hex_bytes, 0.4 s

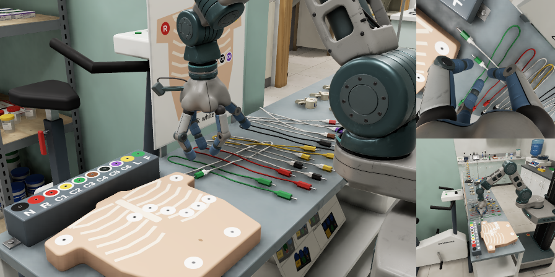R 0 388 888, 6 100 5, 75 -8 66, 147, tips 0 -47 157, 18 0 157, 0 119 142, -18 0 157. Base. Camera 459, 0 39 92, 100 0 0

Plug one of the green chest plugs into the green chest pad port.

80B7D599680A80585514D800800800800800800800800800800800800800800800
